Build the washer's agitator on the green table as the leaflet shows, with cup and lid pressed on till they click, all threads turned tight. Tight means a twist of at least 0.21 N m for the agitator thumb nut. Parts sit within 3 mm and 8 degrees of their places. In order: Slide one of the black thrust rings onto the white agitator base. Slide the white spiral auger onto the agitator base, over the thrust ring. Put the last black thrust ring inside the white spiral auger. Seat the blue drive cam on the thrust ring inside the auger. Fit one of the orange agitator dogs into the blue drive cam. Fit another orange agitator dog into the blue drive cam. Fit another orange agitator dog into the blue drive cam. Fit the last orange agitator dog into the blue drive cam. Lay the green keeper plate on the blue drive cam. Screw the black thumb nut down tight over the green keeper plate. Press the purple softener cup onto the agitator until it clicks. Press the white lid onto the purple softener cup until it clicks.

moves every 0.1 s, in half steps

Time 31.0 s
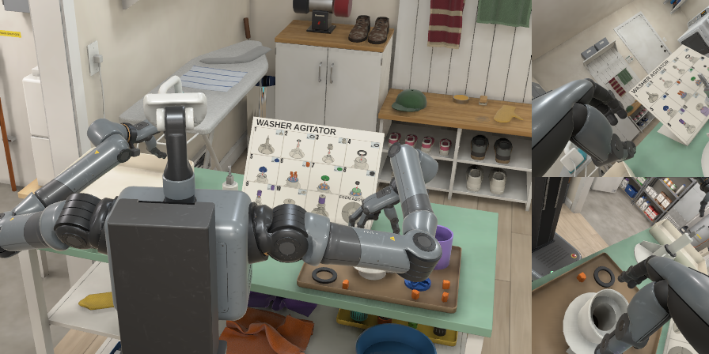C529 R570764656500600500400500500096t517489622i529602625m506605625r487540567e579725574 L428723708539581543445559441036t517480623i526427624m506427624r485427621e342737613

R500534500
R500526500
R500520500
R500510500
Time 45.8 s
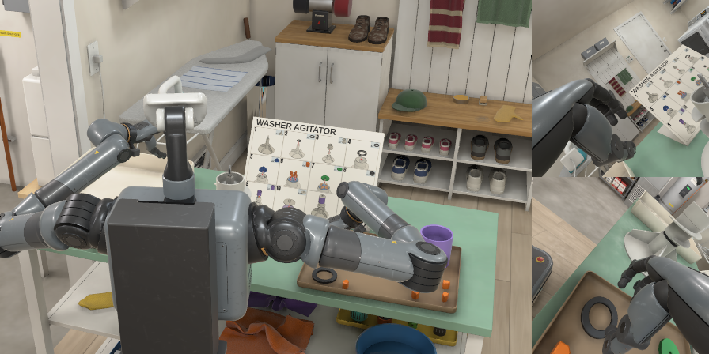C529 R537779651498600500406499533038t517509615i527584617m506544575r487540567e580723560 L428723708540581543445559441036t517480623i526427624m506427624r485427621e342738613

R502508501
R502508501
R500510500
R500510500
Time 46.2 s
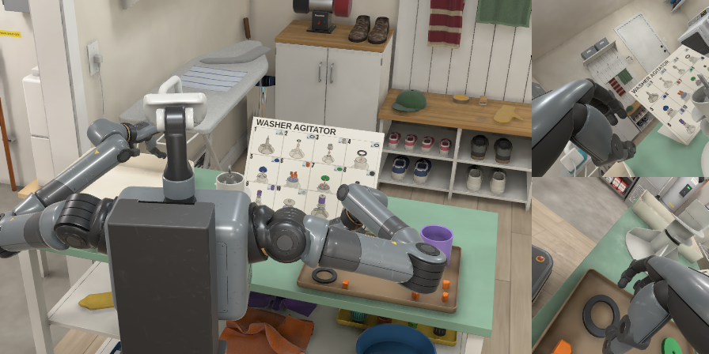C529 R537781651498600500406499533038t517509615i527584617m506544575r487540567e580723560 L428723708539581543445559441036t517480623i526427624m506427624r485427621e342738613

R500508500
R500508500
R500508500e502494501
R500508500e502494501
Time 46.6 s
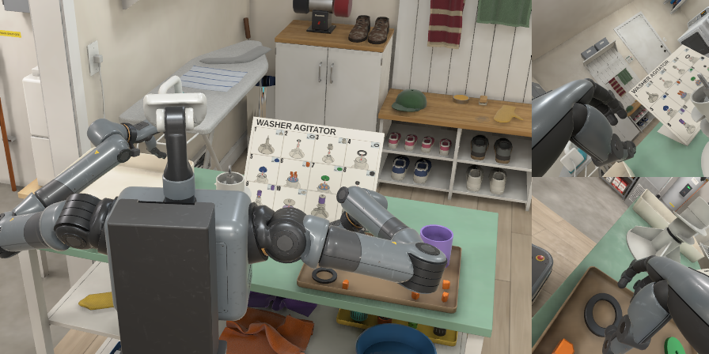C529 R537783651498600500406498533038t517509615i527584617m506544575r487540567e580723561 L428723708540581543445559441036t517480623i526427624m506427624r485427621e342738613

R500510500e501502498
R500510500
R500508500
R502508501
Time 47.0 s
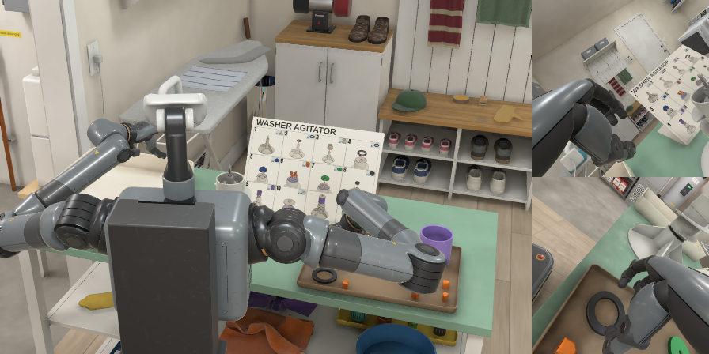C529 R537785651498600500406498533038t517509615i527584617m506544575r487540567e579724561 L428723708539581543445559441036t517480623i526427624m506427624r485427621e342738613

R500510500502502501500
R500510500
R500508500
R500508500
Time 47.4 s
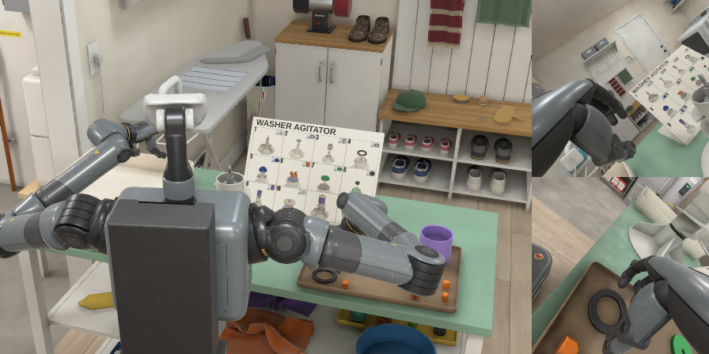C529 R537787651498600501406498534038t517509615i527584617m506544575r487540567e579725560 L428723708539581543445559441036t517480623i526427624m506427624r485427621e342738613

R500510500
R500510500
R500508500
R501508498
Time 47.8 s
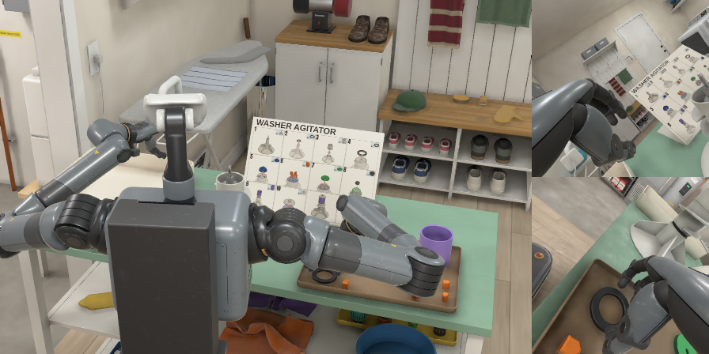C529 R537789651498600501406498534038t517509615i527584617m506544575r487540567e579726561 L428723708539581543445559441036t517480623i526427624m506427624r485427621e342738613

R501508498
R500510500
R500510500
R500508500
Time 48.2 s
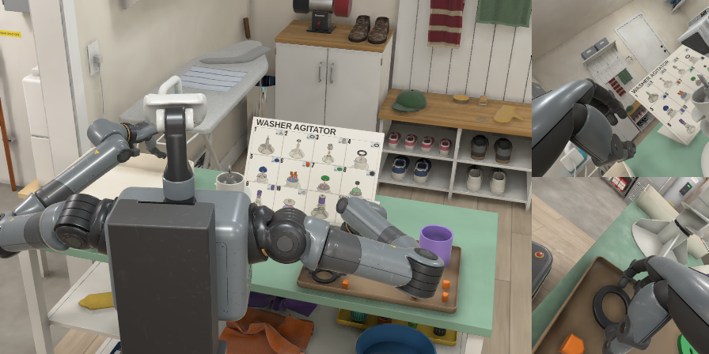C529 R537791651498600501406498534038t517509615i527584617m506544575r487540567e579727561 L428723708540581543445559441036t517480623i526427624m506427624r485427621e342738613

R500508500
hold
hold
R500502500t500501500i500499500
R500498500t501504500i500495500m500500499r500500499
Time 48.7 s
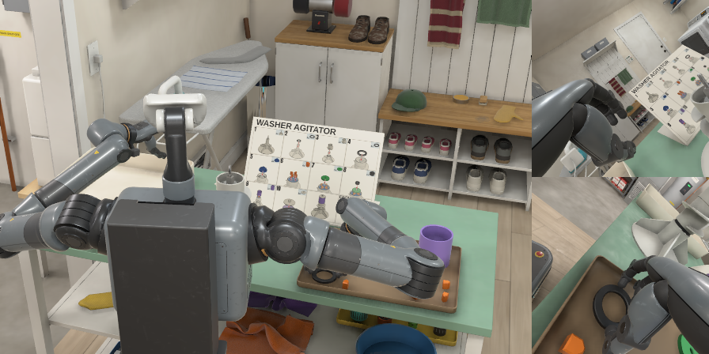C529 R537791651498600501406498534038t517509615i527584617m506544575r487540567e579727561 L428723708540581543445559441036t517480623i526427624m506427624r485427621e342738613

Rt500506500i499494500m500500497r500500497
R501498498
Rm500500497r500500497
R500500500i500495499m500500497r500500497
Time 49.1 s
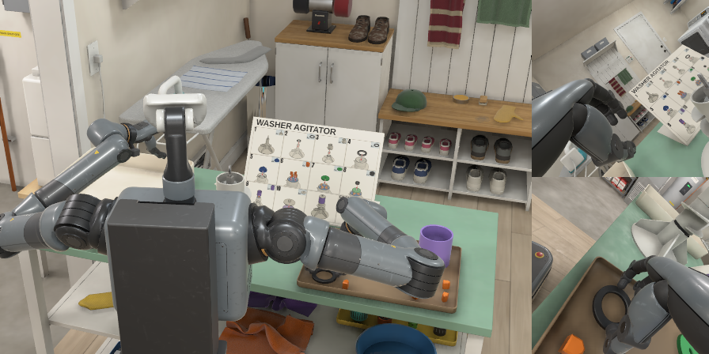C529 R537791651498600501406498534035t516511615i527582617m506544572r487540564e579727560 L428723708540581543445559441036t517480623i526427624m506427624r485427621e342738613

Rt501505500i500494499m500500497r500500497
Rt501506499m500500497r500500497
Rt501507499i499493499m500500497
Rt501508499i499492498m500500497r500501498
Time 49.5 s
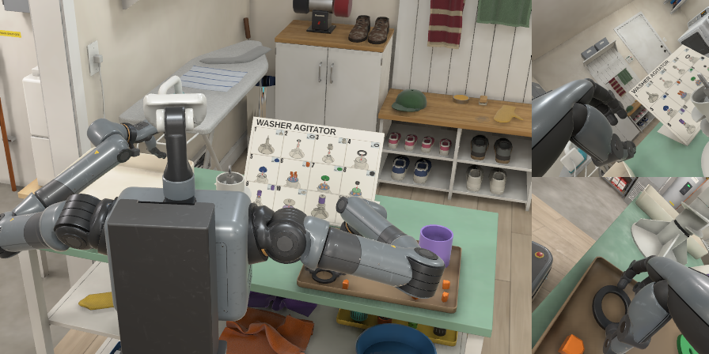C529 R537791651498600501406498534035t517511615i527582617m506544567r487541560e579727561 L428723708540581543445559441036t517480623i526427624m506427624r485427621e342738613

R500498500m500500497r500501498
hold
R500498500m500501498r500501498
R500494500
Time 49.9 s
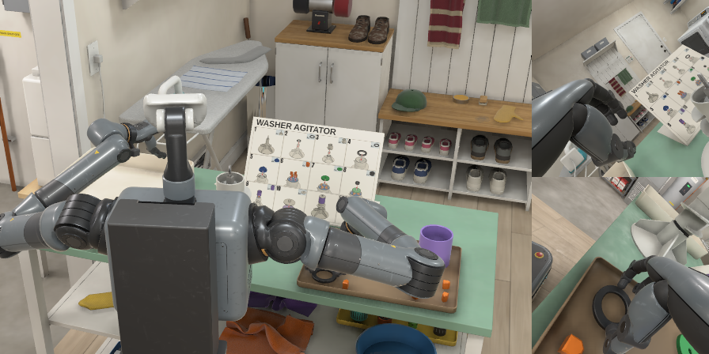C529 R537790651498600501406498534036t517511615i527582616m506544564r487542557e579727561 L428723708539581543445559441036t517480623i526427624m506427624r485427621e342738613

R500484500
R500476500
R498462499
R497446503
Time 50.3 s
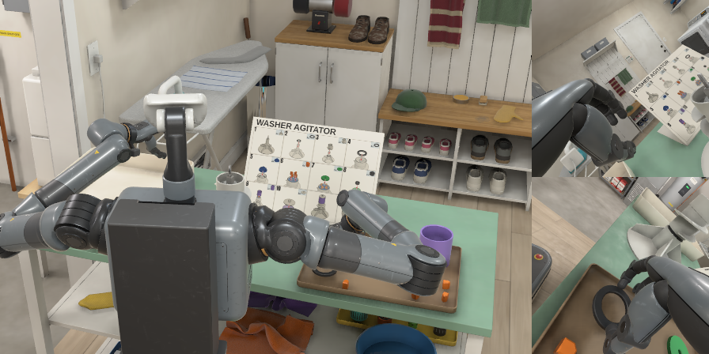C529 R537783652498600501406498534036t517511615i527582616m506545564r487542557e579725560 L428723708539581543445559441036t517480623i526427624m506427624r485427621e342738613

R493434511
R486424521500502500500e507472521
R474414536500504500500
R465412546
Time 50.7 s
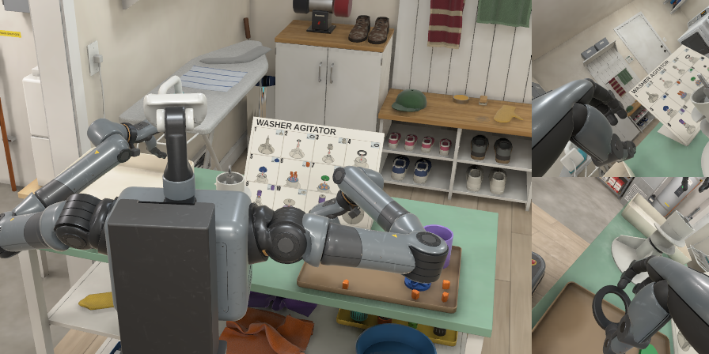C529 R533767657499600501407498536036t517511615i527582616m506545564r487542557e581719564 L428723708539581543445559441036t517480623i526427624m506427624r485427621e342738613

R454416556500504500500
R448420561
R440426562499504502500
R434432559
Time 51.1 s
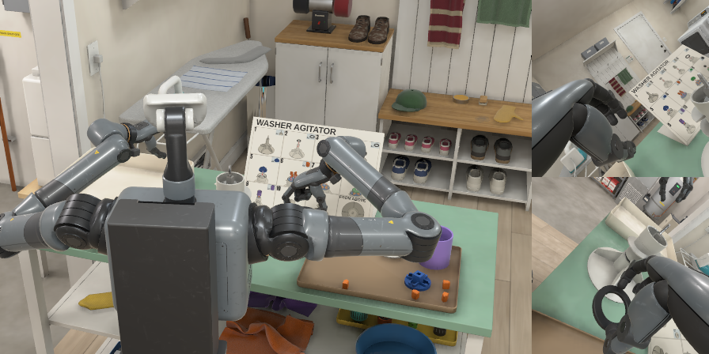C529 R521750670499600500407499538036t517511615i527582616m506545564r487542557e580717581 L428723708539581543445559441036t517480623i526427624m506427624r485427621e342738613

R423432546502504501500
R417432530502504501500
R411432522501504502500
R411436524501504502500
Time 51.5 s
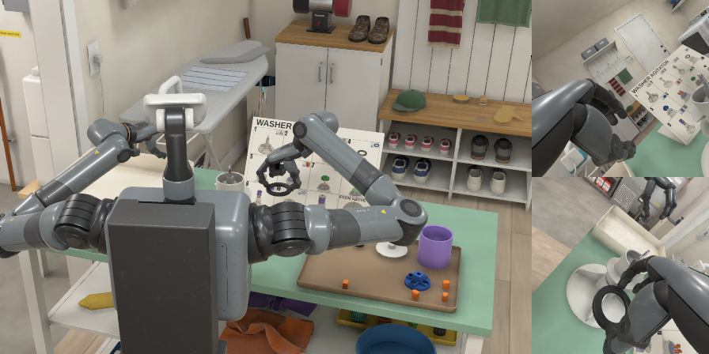C529 R503736677499600500409499540036t517511615i527582616m506545564r487542557e576717598 L428723708539581543445559441036t517480623i526427624m506427624r485427621e342738613

R415444539
R415450554500504500500
R416460556
R421466555502504501500
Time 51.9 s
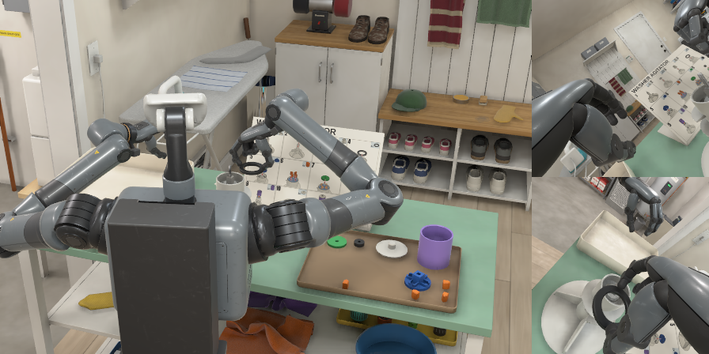C529 R485726688499600500409499542036t517511615i527582616m506545564r487542557e565716618 L428723708539581543445559440036t517480623i526427624m506427624r485427621e342738613

R431476550
R441488542
R457504530501502502500
R471514521
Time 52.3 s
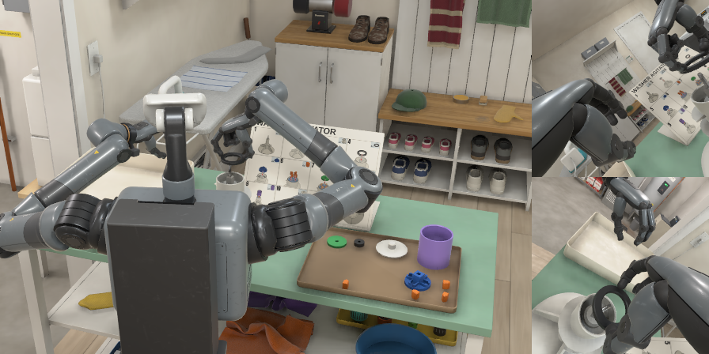C529 R473724696499600500410499544036t517511615i527582616m506545564r487542557e554714629 L428723708539581543445559441036t517480623i526427624m506427624r485427621e342738613

R487512511
R495504503
hold
hold
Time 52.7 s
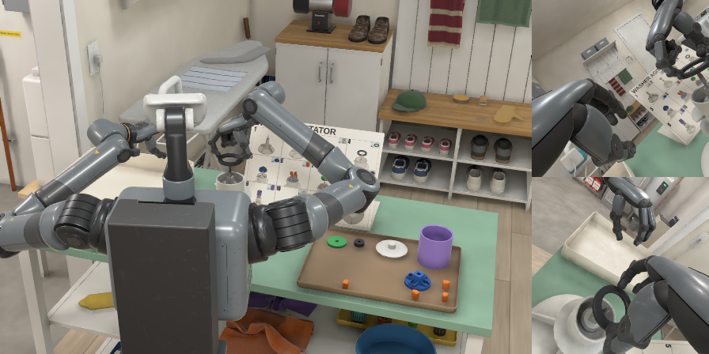C529 R472725697498600501410498544036t517511615i527582616m506545564r487542557e553715630 L428723708539581543445559441036t517480623i526427624m506427624r485427621e342738613

R501516498501500498500
R501530498501500496500
R501542498501500496500
R501546498
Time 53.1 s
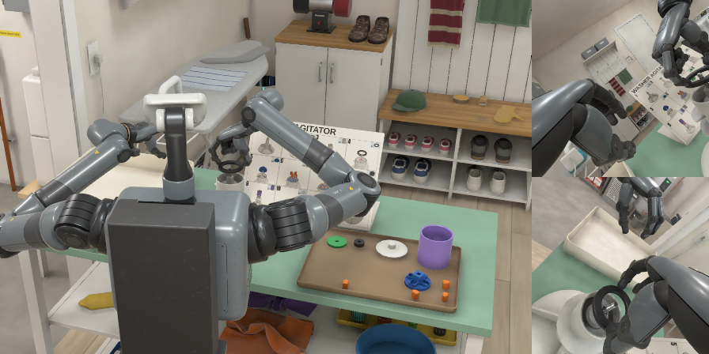C529 R472732697500600501410500544036t517511615i527582616m506545564r486542557e553717629 L428723708540581543445559441036t517480623i526427624m506427624r485427621e342738613

R501542498
R500530500
R500520500
R500512500
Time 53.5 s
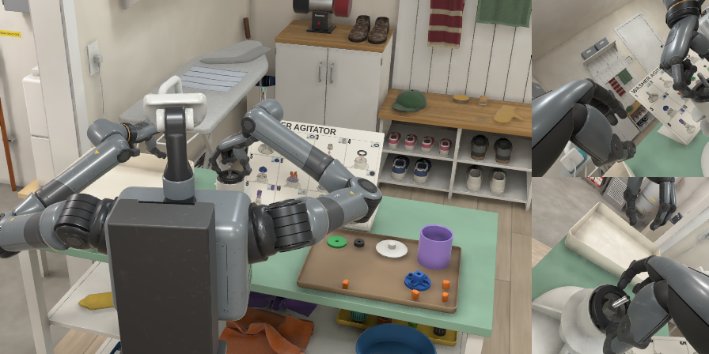C529 R472738696500600501410500544036t517511615i527582616m506545564r487542557e554720627 L428723708540581543445559441036t517480623i526427624m506427624r485427621e342738613

R500506500
R500506500
hold
hold
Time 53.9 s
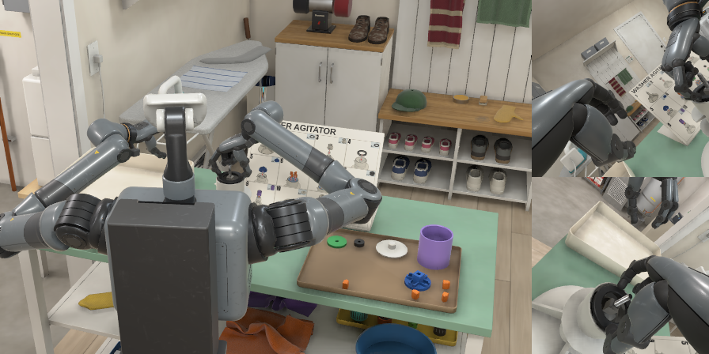C529 R472739697500600501410500544036t517511615i527582616m506545564r487542557e554721627 L428723708540581543445559441036t517480623i526427624m506427624r485427621e342738613

hold
Rt501504500i500496500
Rt499500500i500499500
Rt500499501i500501501
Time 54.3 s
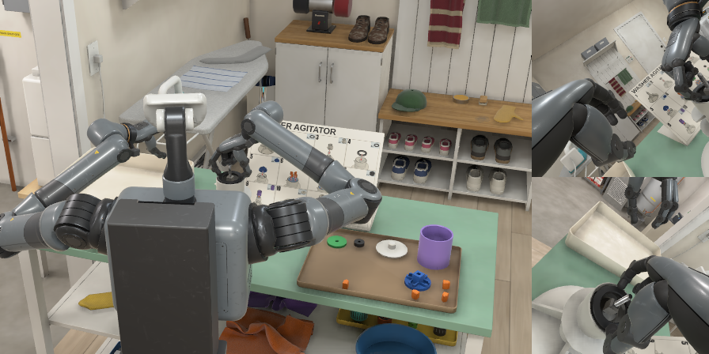C529 R472739696500600501410500544036t516510615i527582617m506545564r487542557e554721627 L428723708540581543445559441036t517480623i526427624m506427624r485427621e342738613

hold
R500492500m500500502r500499501
R500478500t500499500i500501500m500499505r500499505
R501468498i500501500m500500506r500498506
